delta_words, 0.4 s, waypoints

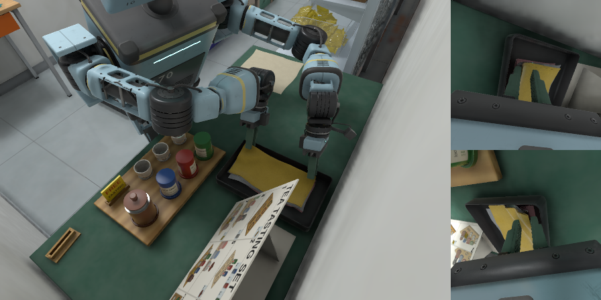R 55 680 561, -13 88 -45, 49 45 75, 18. L 233 679 440, -4 86 -50, -49 -46 -74, 18. Base. Camera 729, -3 78 62, 100 4 0

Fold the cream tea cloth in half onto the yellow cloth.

R left 3 up 2 near 4 tipaway 0 L left 3 up 2 near 4 tipaway 0 B500500500
